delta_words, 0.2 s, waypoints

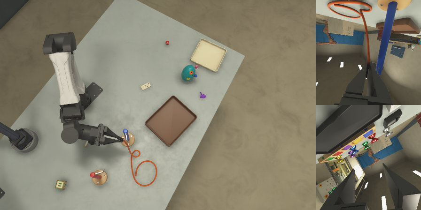R -427 995 -245, 80 34 -49, 59 -30 75, 75. L -88 987 192, 98 13 -14, 15 -7 99, 8. Camera 1935, 6 94 33, 100 -6 0

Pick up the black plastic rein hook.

L up 8 near 6 tipaway 1 cw 1 tipleft 1 close 5
